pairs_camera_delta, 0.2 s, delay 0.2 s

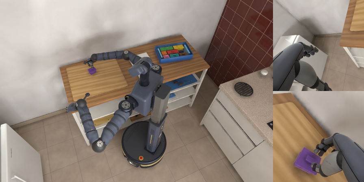R -477 -258 2050, -1 61 79, -62 -62 47, 24, tips 15 27 124, 23 66 126, 6 66 126, -10 40 66, -21 39 59. L -477 163 1544, -1 61 79, 91 33 -24, 96, tips 15 12 123, 21 -106 124, 4 -106 125, -13 -107 122, -28 -104 102. Base. Camera 1572, 1 -61 -79

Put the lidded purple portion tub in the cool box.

R: position x=-1 y=+3 z=+5 rotation rx=+0.1 ry=-0.1 rz=+0.0 grip=+3 thumb thumb_x=+0 thumb_y=-2 thumb_z=+0 index index_x=+0 index_y=+2 index_z=+0 middle middle_x=+0 middle_y=+2 middle_z=+0 ring ring_x=+0 ring_y=+0 ring_z=-1 little little_x=+0 little_y=+0 little_z=+0 | L: position x=+0 y=+0 z=+0 | base forward=+0 left=+0 turn_left=+0.0
